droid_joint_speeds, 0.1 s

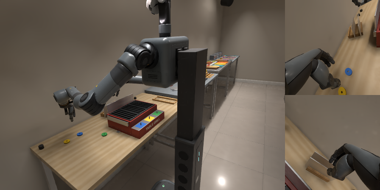R joints 19 25 -36 101 8 -65 36, 604 -104 207, 8 2 -100, 98 19 8, 17, tips 17 30 123, 25 64 125, 6 63 125, -13 41 66. L joints 21 47 -24 86 63 -54 -20, 620 308 169, 0 0 -100, -81 59 0, 52, tips 17 -12 124, 27 -81 125, 6 -81 124, -13 -40 66. Torso joints 876. Base. Camera -381 810 656, 57 -75 -33, -81 -58 -6

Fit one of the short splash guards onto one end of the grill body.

[0.30, -0.15, -0.06, -0.88, 0.18, 0.57, -0.21, 0.82, 0.000, 0.000, 0.000, 0.000, 0.000, 0.000, 0.000, 0.000, 0.000, 0.000, 0.000, 0.000, 0.00, 0.00, 0.00, 0.00, 0.00, 0.00, 0.00, 0.45, 0.000, 0.000, 0.000, 0.000, 0.000, 0.000, 0.000, 0.000, 0.000, 0.000, 0.000, 0.000, 0.000, 0.000, 0.000, 0.00]
